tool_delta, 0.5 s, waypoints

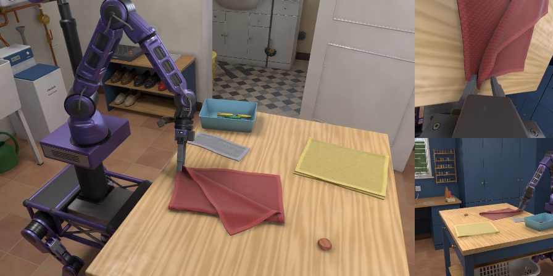R -99 734 903, -8 87 -49, -14 -50 -86, 32. Camera 1626, 0 56 83, 100 0 0

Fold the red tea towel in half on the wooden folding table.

R508519449502500505500
